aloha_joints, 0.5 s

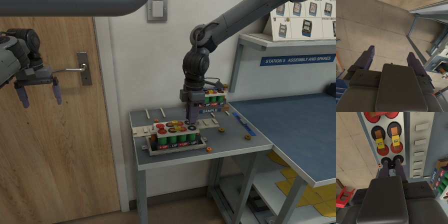R joints 50 74 -97 117 -52 -29 37, 265 -364 115, 0 0 -100, 100 -6 0, 21. L joints 1 -2 -13 106 -5 -107 18, 419 146 174, 0 0 -100, 0 -100 0, 94. Torso joints 582. Base. Camera -325 -77 507, 83 -27 -49, -30 -95 2
[0.011, -0.028, -0.225, 1.852, -0.084, -1.870, 0.306, 1.00, 0.871, 1.293, -1.688, 2.040, -0.900, -0.498, 0.646, 0.22, 0.582, 0.000, 0.000, 0.000]

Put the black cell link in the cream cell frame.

[0.011, -0.028, -0.225, 1.852, -0.084, -1.870, 0.306, 1.00, 0.838, 1.259, -1.699, 1.985, -0.845, -0.503, 0.611, 0.00, 0.582, 0.000, 0.000, 0.000]
